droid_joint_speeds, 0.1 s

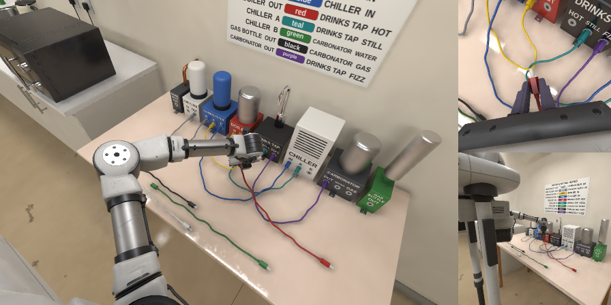R joints -65 104 101 105 -75 -74 -92, 787 186 131, 30 31 -90, 74 -67 1, 18. Torso joints 672. Base. Camera 305 -69 829, 55 35 -76, 57 -82 3

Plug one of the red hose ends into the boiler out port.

[-0.10, -0.25, -0.06, -0.59, -0.18, 0.53, 1.80, 1.00, 0.000, 0.000, 0.000, 0.00]
